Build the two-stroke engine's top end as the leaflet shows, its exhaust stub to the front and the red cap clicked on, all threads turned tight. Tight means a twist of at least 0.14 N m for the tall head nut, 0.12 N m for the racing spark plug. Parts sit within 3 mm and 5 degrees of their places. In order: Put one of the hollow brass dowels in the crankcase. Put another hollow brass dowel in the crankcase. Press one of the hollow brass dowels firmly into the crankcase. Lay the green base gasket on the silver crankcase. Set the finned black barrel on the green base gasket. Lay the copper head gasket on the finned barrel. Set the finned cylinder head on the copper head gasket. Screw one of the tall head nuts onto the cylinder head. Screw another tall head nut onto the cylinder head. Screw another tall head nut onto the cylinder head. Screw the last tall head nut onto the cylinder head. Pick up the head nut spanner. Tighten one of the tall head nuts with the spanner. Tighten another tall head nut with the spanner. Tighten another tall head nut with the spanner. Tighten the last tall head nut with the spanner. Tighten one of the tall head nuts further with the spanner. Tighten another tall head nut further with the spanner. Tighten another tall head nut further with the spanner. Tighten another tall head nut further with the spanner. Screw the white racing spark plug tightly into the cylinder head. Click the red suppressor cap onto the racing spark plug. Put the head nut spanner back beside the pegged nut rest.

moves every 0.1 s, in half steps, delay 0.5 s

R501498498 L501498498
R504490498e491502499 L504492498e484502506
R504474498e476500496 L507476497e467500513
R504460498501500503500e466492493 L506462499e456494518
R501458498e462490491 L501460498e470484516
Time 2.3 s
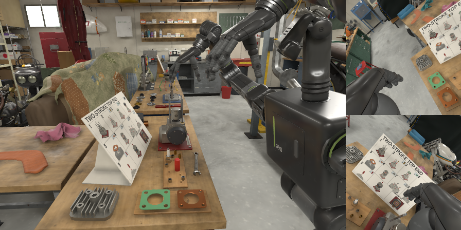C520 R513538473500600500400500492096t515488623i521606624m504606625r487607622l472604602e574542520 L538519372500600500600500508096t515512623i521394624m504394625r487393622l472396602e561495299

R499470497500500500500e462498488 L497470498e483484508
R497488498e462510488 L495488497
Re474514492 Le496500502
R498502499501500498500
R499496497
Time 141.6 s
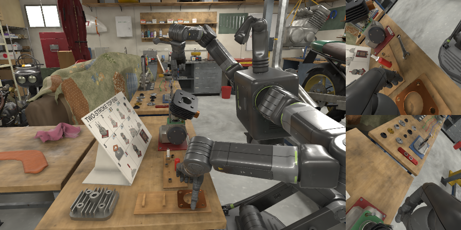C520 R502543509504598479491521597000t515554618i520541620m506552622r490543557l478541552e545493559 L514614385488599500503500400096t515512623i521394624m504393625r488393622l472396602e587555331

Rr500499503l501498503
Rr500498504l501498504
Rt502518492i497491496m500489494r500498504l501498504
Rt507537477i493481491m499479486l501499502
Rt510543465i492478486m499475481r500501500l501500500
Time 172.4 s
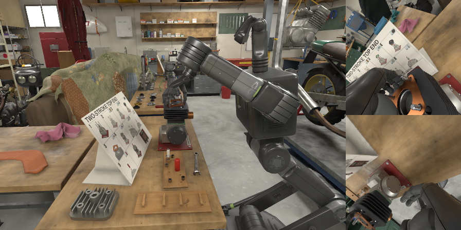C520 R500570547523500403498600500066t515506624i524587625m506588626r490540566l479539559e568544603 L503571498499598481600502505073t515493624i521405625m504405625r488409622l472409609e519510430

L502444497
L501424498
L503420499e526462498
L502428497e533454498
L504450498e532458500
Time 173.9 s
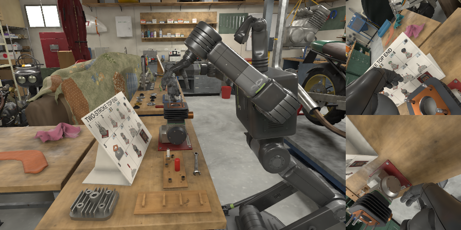C520 R499570547523500403498600500066t515506624i524587625m506588626r490540566l479539559e568544603 L503552497499598481600502505096t515511623i521395624m504395625r488394622l473400604e526500428

Lr500506501l499498499
Li501499500m501499500r500533497l501515505
Lt500501500i502499500m502499500r501561473l505546498
Lr502553452l506559472
Lr500526451l503540452
Lr501506476l501513462
Lr501501494l500500483
Lr501500498l501500497
Lr500500498l501500498
Lr500500498l501500498
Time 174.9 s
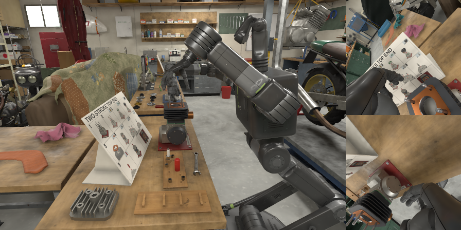C520 R499570547523500403498600500066t515506624i524587625m506588626r490540566l479539559e568544603 L503552497499598481600502505096t515512623i523394624m506394625r489455595l478449601e526500428

Lr500500498
hold
Ll500499499
hold
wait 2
L487496477501500498500t500493501i500507501m500505500
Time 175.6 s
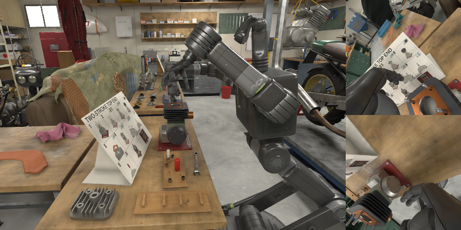C520 R499570547523500403498600500066t515506624i524587625m506588626r490540566l479539559e568544603 L503552497499598481600502505096t515512623i523394624m506394625r490460567l479461560e526500428

L471494451502502497500
L450492417505502496500m500505500
L439490398506502495500
L431490385506502495500e488516387
L429490384505502493500e495520390
L429488384505502493500e501524392
L430490387505502493500e504532399
L428488385506502495500e508532406
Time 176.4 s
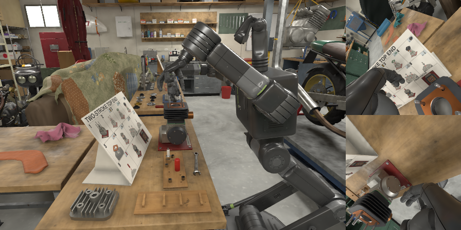C520 R499570547523500403498600500066t515506624i524587625m506588626r490540566l479539559e568543603 L496551488500599483600500504090t515505624i523401625m506400625r490460567l479461560e523501419

L429490384506502495500e512532416
L428488383506502495500e513532424
L429490384505502493500e515530435
L428490383505502493500e513530446
L429490384505502493500e511528456
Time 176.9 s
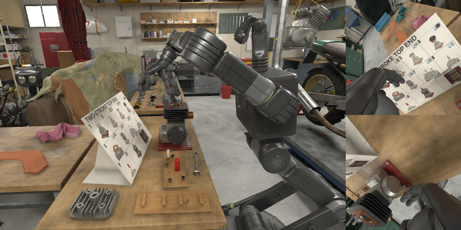C520 R499570547523500403498600500066t515506624i524587625m506588626r490540566l479539559e568544603 L479549461506599487600495502090t515506624i523401625m506400625r490460567l479461560e522506393

L429488384506502495500e507526466
L429488384506502495500e505522475
L429490384506502495500
L429490384503502495500
L428496385503502495500
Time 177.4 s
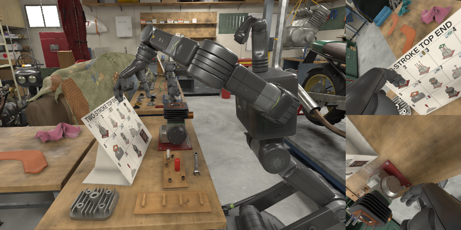C520 R500570547523500403498600500066t515506624i524587625m506588626r490540566l479539559e568544603 L462548434511599492599489500090t515506624i523401625m506400625r490460567l479461560e525514375

L429502388503502495500
L434526392505502493500
L440552403503502495500
L457588429502500497500
L473612455e491552484
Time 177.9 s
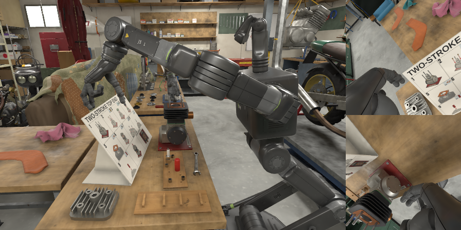C520 R500570547523500403498600500066t515506624i524587625m506588626r490540566l479539559e568544603 L445545406517598496599483497090t515506624i523401625m506400625r490460567l479461560e525519370

L489628478e503558461
L498630489e508558457
L502634497e510566461
L503634499e506562470
L502630501e502558482
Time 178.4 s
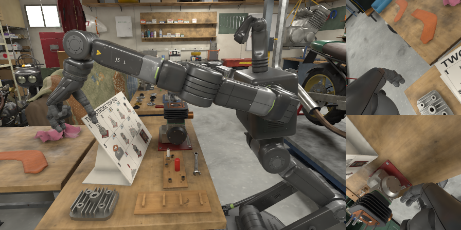C520 R499570547523500403498600500066t515506624i524587625m506588626r490540566l479539559e568544603 L431557385522598499598478496090t515506624i523401625m506400625r490460567l479461560e518526377

L502622501
L502598501
L503574499
L501538498
L501514498
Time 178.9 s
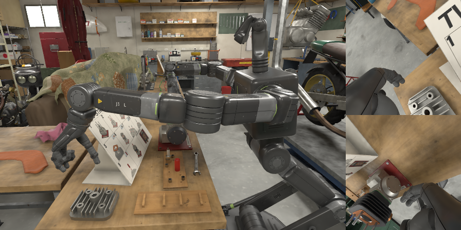C520 R499570547523500403498600500066t515506624i524587625m506588626r490540566l479539559e568544603 L430589383521598499598478496090t515505624i523401625m506400625r490460567l479461560e520540368

hold
hold
hold
hold
hold
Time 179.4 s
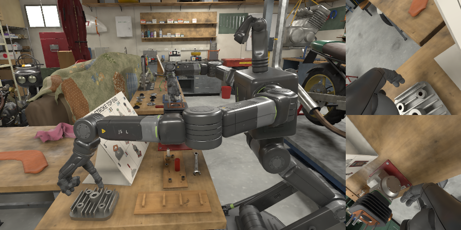C520 R499570547523500403498600500066t515506624i524587625m506588626r490540566l479539559e568544603 L429608383521598499598479496090t515505624i523401625m506400625r490460567l479461560e520550367

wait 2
L508508496502500501500
L512520493
L513532492
L507534497
L503530499
L502522501
L503512499
hold
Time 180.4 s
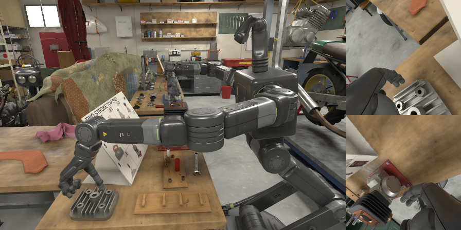C520 R499570547523500403498600500066t515506624i524587625m506588626r490540566l479539559e568544603 L431611382521598499598479496090t515505624i523401625m506400625r490460567l479461560e521551366

hold
hold
Lt500495500i500503500m500503500
Lt500493500i500506500m500505500
Lt500493500m500505500
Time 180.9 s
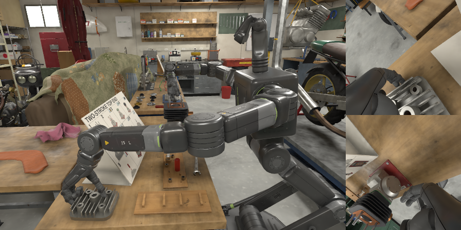C520 R499570547523500403498600500066t515506624i524587625m506588626r490540566l479539559e568544603 L431617382521598500598479496090t515505624i523401625m506400625r490460567l479461560e521554365

Lt500493500i500505500m500505500
Lt499493500i501500500m500505500
Lt500497500i500502500m500501500
Lt501474499i499514501m500512499r500499498l500500498
Lt503451490i498527500m500524497r500500497
Lt505437478i498536496m500533493r500500497l501500497
Lr500500497
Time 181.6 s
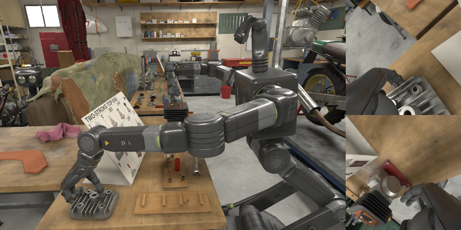C520 R499570547523500403498600500066t515506624i524587625m506588626r490540566l479539559e568544603 L431617382521598500598479496077t515497624i524405625m506406625r490460567l479461560e521554365

Lt504440476i498537494m499535491r500500497l501499497
Lt505440476r500500497
Lr500500497l500500498
Li498536495r500500497l500500498
Lt501466494i499518500m500518498r500500499l500500499
Lt500501500i501500500m500501500r500500502l500500501
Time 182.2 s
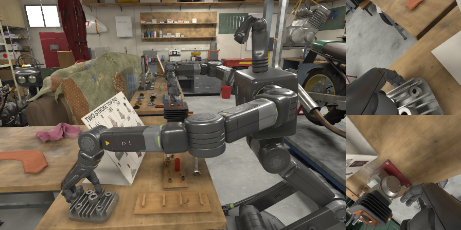C520 R500570547523500403498600500066t515506624i524587625m506588626r490540566l479539559e568544603 L431617382520598500598480496069t516491625i524409625m507407625r490460563l479461557e521554365

Li500499500m500499500r500500502
Lt500501500i500499500m500499500
Li500498500m500498500
Lt500501500i500498500m500498500
Lt499508499i500492500m500492500r500500502l500500502
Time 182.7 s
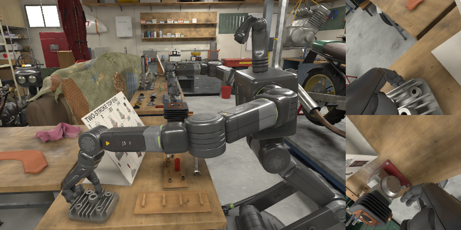C520 R499570547523500403498600500066t515506624i524587625m506588626r490540566l479539559e568544603 L431617382520598500598480496069t516492625i523409625m506407625r490460559l479460554e521554365

Lt499511499l501501502
Lt499506500i500497500m500496500r500500502l500501503
Lt499500500i500502500m500501500r500500502l500500502
Li500504500m500503500r500500502l500500502
Lt500498500i500504500m500504500
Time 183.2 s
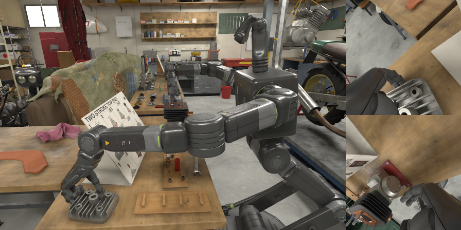C520 R500570547523500403498600500066t515506624i524587625m506588626r490540566l479539559e568544603 L431617382521598500598479496077t516496625i524405625m506404625r490460561l479460555e521554365

Lt500499500i500504500m500505500r500500502
Lm500505500
hold
hold
hold
hold
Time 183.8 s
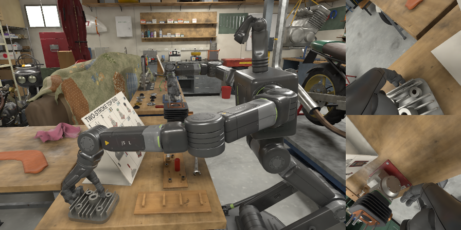C520 R499570547523500403498600500066t515506624i524587625m506588626r490540566l479539559e568544603 L431617382521598500598479496085t515502624i524403625m506400625r491460565l479461559e521554365

L501490498m500501500
L501474498
L504464498501500503500t500493500i500505500e508478491
L512466496500502510500t500487500i500511500
L520476492501502516500t500487500i500512500
L524484490502504518500t500489500i500511500
L527490489501506520500t501487499i500505500m500510500r500499499
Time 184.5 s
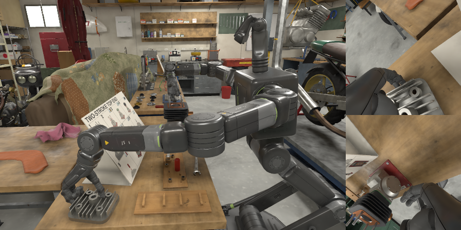C520 R499570547523500403498600500066t515506624i524587625m506588626r490540566l479539559e568544603 L431616382521598499598479496081t515501624i524406625m506405625r491460566l479461559e521554365

L526492491501506523500t500501500i500501500m500503500r500499500
L522492493502504518500t499500500i500502500m500506500
Lt499502501m500508500
Lt500495500i500503500m500504500
Lt503470493i499515497m500513498r499500498l500499499
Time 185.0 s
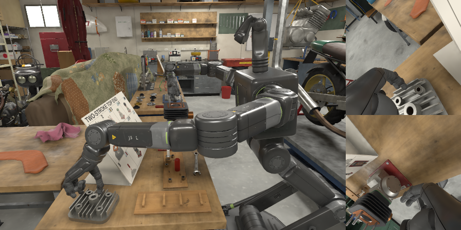C520 R500570547523500403498600500066t515506624i524587625m506588626r490540566l479539559e568544603 L434610381511599500599489494058t515486624i524420626m506406625r491460566l479461559e526551358

Lt500501500i501500500m500502500r499500500l500500501
L503500499i500495501m500504501
L506510499499502502500r500500501
L506524499
L504530501501502503500
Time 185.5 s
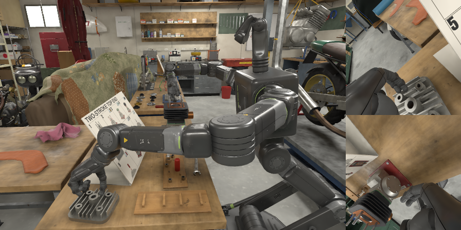C520 R500570547523500403498600500066t515506624i524587625m506588626r490540566l479539559e568544603 L436609380501600500600499492046t515481624i523424625m506417625r490459566l479461559e534551351

L502526501
L500514500
hold
hold
hold
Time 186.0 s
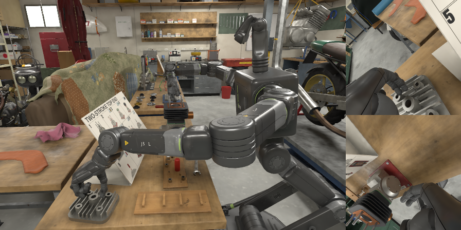C520 R500570547523500403498600500066t515506624i524587625m506588626r490540566l479539559e568544603 L437612380501600500600499491046t515484624i523423626m506423626r490460566l478461560e534552351

Lt500496500i501504500m500503500
Lt500494500i501506500m500506500
hold
Lt500494500i500507500m500506500
Li500507500m500506500
Lt500495500i500507500m500503500
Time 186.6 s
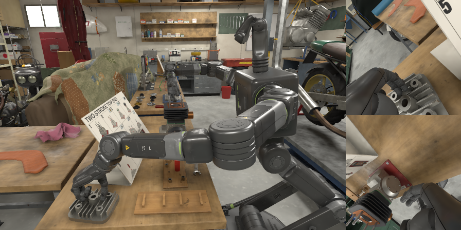C520 R500570547523500403498600500066t515506624i524587625m506588626r490540566l479539559e568543603 L437614380500600501600500490046t515484624i523423626m506423626r490460566l478461560e534553351

Lt500495500i500507500m501500500
Lt500495500i499507500
L506502499t501491498i499507498m500505498l501500499
L506502499498500499500t503473491i497516494m499515495r500500497l501500498
Lt505458480i496524489m499523490l501500497
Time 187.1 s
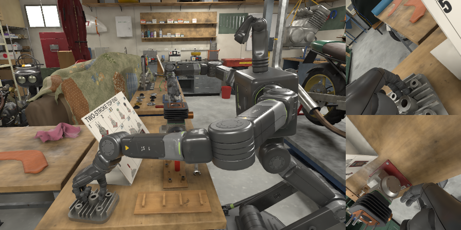C520 R499570547523500403498600500066t515506624i524587625m506588626r490540566l479539559e568544603 L436615380500600500600500490031t515478625i524433626m506431626r490460566l478461560e534554351

Lt506454476i496527488m499525489r500500497
L504502498m498524488r500500497l501500497
Lt505455476i498530487m497521491r500500497
Li502531486r500500497l500500498
Lm500520491r500500497l500500498
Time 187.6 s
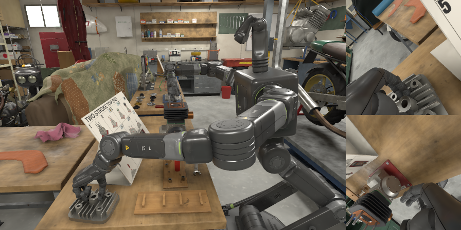C520 R499570547523500403498600500066t515506624i524587625m506588626r490540566l479539559e568544603 L436614380499600500600501490026t515474624i524436626m506432625r490460565l479461558e534554351

hold
Lt502455476i497530486r500499497l500499498
L503498499
L503494499
L502488501i495529487r500499499l500499499
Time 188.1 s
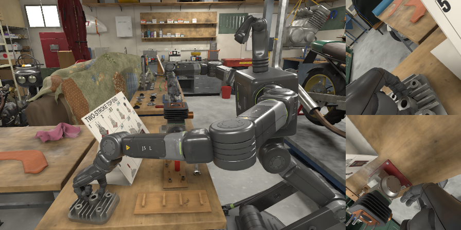C520 R500570547524500403498600500066t515506624i524587625m506588626r490540566l479539559e568543603 L437614380499600500600501491021t518471624i522435626m507437624r490460560l479461555e534553351

L502482501
L502480501
L502482501t506455475i495522490m497523488r499499499l500499499
hold
Lt512456476i496520491m496525487r500499499
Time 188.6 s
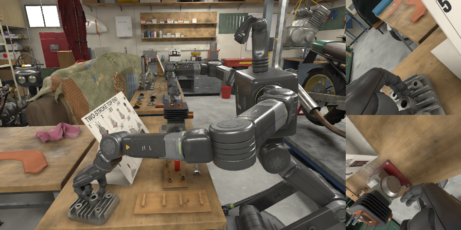C520 R499570547523500403498600500066t515506624i524587625m506588626r490540566l479539559e568544603 L437614380500600500600500491021t516472624i525436626m508436625r490459557l479460552e534553351

hold
Lt519452471i497520490m497529484
L503498499t513457472i497511493m503535480
L503504499t504461474i497512493m505541476
L503508499t506460471m503540477
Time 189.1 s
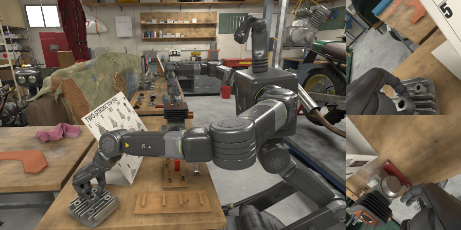C520 R499570547523500403498600500066t515506624i524587625m506588626r490540566l479539559e568544603 L437613380500600500600500490017t505470623i522443625m510434625r490458556l478458551e534553351

L503512499t505467481i497511495m502532485
Lt503487495i499503499m501512497
Lt502500499i501499499m501499500
L503514495t503500499i501499499m501498500
Lt503501499i501498499m501498499
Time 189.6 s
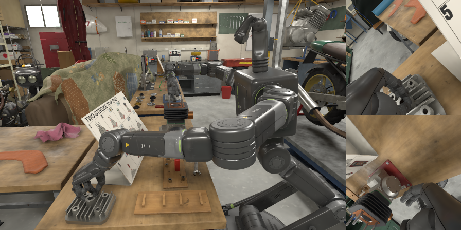C520 R500570547523500403498600500066t515506624i524587625m506588626r490540566l479539559e568544603 L437612380500600500600500491002t516459621i522456619m503429628r490457556l478458551e534553351

Lt503501500i501498500m500498500
Lt502506501i502491502m501495499r500501502l500501501
Lt501516503i502481504m502492498r500503503
Lt500525503i504470506m502490498r500502506l500501504
Lt499518502i501465505m502494499r500501504l501502505
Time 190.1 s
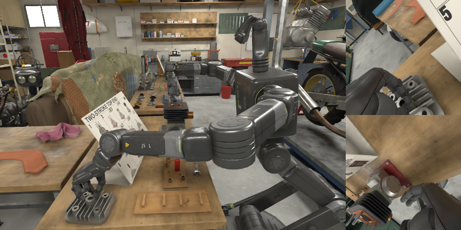C520 R500570547523500403498600500066t515506624i524587625m506588626r490540566l479539559e568543603 L436613381499600500600501491007t515462621i522454620m502427628r490457556l478458551e534553351

Lt499508501i498482502m502500500l501501506
Li498497500m501504499r500499504
Li499501500r500500504l501501502
Lm500502500r500500503l500500502
L503496499t500503500i500498500m500498500r500500502l500500501
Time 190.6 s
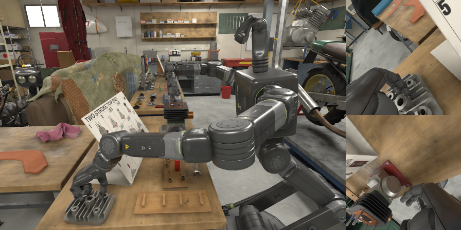C520 R499570547523500403498600500066t515506624i524587625m506588626r490540566l479539559e568544603 L436614380500600500600500490045t516482624i526429625m505417626r490460560l478460553e534554351

L503486499t500509500i500492500m500492500
L503474499t500503500i500498500m500498500
L500474500500508500500t500506500i500495500m500495500
L497482501500516500500t500509500i500491500m500491500e495492504
L496494499501522498500t500514500i500485500m500485500
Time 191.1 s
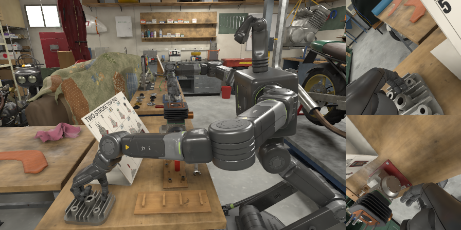C520 R499570547523500403498600500066t515506624i524587625m506588626r490540566l479539559e568544603 L437614380500600500600500490051t515486624i524420625m506420625r490460565l479461559e534554351

L494498501501524498500t500515499i500486500m500485500
L497502501499524497500
L496500502498524499500
L497502501498524499500t500501500
L496502502500524500500
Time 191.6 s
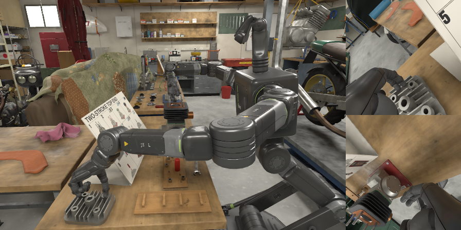C520 R500570547523500403498600500066t515506624i524587625m506588626r490540566l479539559e568544603 L436611380500600500599500484074t515497625i524408626m506409625r490460566l479461559e534552351

L496502499501524498500
L496502499501524498500
L497502501498524499500
L496500502498522499500
L499500502498514499500
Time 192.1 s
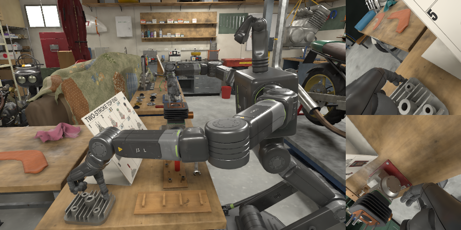C520 R499570547523500403498600500066t515506624i524587625m506588626r490540566l479539559e568543603 L435611381502600499594498465096t515510624i524397625m506397625r490460566l479461559e532554353

hold
hold
hold
L496498495500484500500
L493498493500466500500
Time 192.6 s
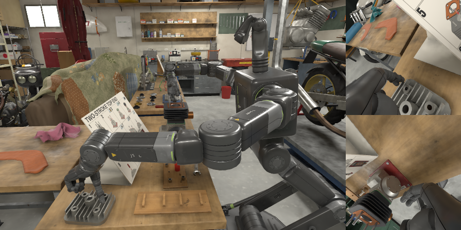C520 R499570547523500403498600500066t515506624i524587625m506588626r490540566l479539559e568544603 L434612381503600498585497448096t515510624i524397625m506397625r490460566l479461559e529556356

L492498490502454501500e506482492
L492498490502454501500
L491498489500454500500
L491500492500456500500
L492506494500466500500
L498512496500480500500
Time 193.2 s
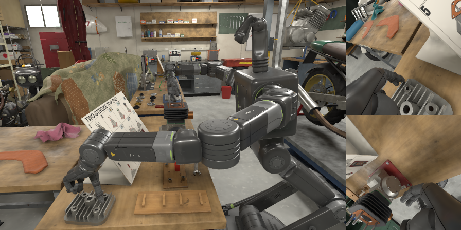C520 R499570547523500403498600500066t515506624i524587625m506588626r490540566l479539559e568544603 L433612380503600498589496455096t515510624i524397625m506397625r490460566l479461559e528556357

L499510497500490500500
hold
hold
hold
L503488499t500494501i500503500m500505500
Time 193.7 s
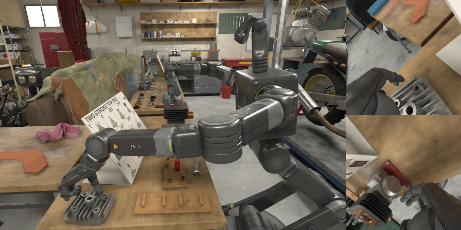C520 R499570547523500403498600500066t515506624i524587625m506588626r490540566l479539559e568544603 L431613378504600500599496489096t515510624i524397625m506397625r490460566l479461559e528553356

L506478499501500503500i500503500
L516476499500500510500i500502500m500505500
L528484498500502514500i500498499
L538494497500502517500i500497498
L541498497502500518500i500495498e551496457
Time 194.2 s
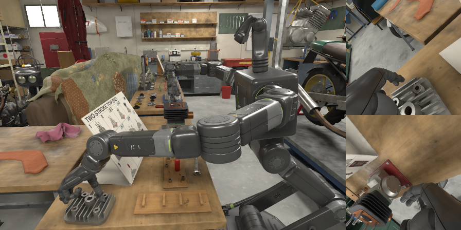C520 R499570547523500403498600500066t515506624i524587625m506588626r490540566l479539559e568544603 L430614378504600500600496493096t515509624i524397625m506397625r490460566l479461559e528553357

L540502498502500518500t500491501i500496499m500505500r500500499
L537502499502500518500t500500499i501493498m501500500r499500500
L526510498501502513500t500502499i501497498m500499500
L516518499i501498498
L504516501i500498499
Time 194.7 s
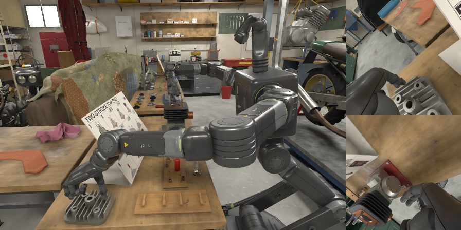C520 R500570547524500403498600500066t515506624i524587625m506588626r490540566l479539559e568544603 L435611378494600500600506493085t515504625i523405627m506403625r490460566l479461559e534552351

Li500496498r501500500
Li500496498
L503498499i500498498
hold
L503502499
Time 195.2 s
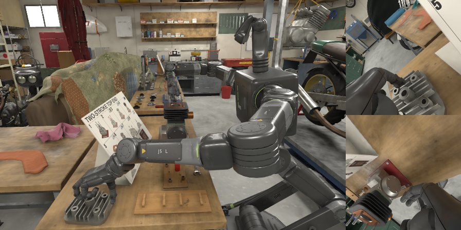C520 R500570547523500403498600500066t515506624i524587625m506588626r490540566l479539559e568544603 L441614378484599501598516492085t515503624i524405627m506403625r489460566l478461559e543553344

L503508499
L503510499
L503506499502500501500
hold
hold
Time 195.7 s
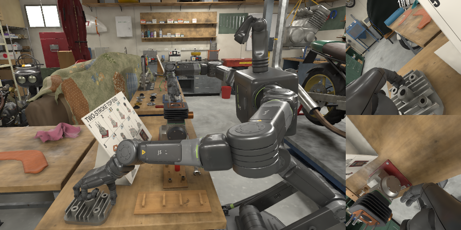C520 R500570547523500403498600500066t515506624i524587625m506588626r490540566l479539559e568544603 L441614378484599501598516492085t515503624i523404626m506403625r490460566l478461559e543553344

Lt500496500i500503500m500503500
Lt500494500i500505500m500505500
Lt500494500i500505500m500505500
Lt500494500i500505500m500505500
Lt500494500i500505500m500505500
